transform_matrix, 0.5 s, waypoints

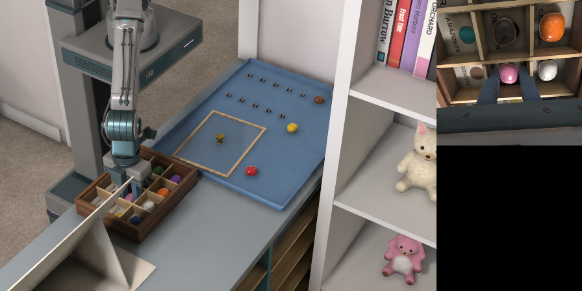R 424 -476 33, 0 0 -100, 100 2 0, 28. Base. Camera 1302 -1418 1291, -42 63 -65, 84 55 0
matrix: -0.024 1.000 0.001 0.424 1.000 0.024 -0.002 -0.476 -0.002 0.001 -1.000 0.033; gripper: 0.028
base: 0.000 0.000 0.000

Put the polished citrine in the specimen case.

matrix: -0.008 1.000 0.002 0.442 1.000 0.008 -0.002 -0.432 -0.002 0.002 -1.000 0.088; gripper: 0.034
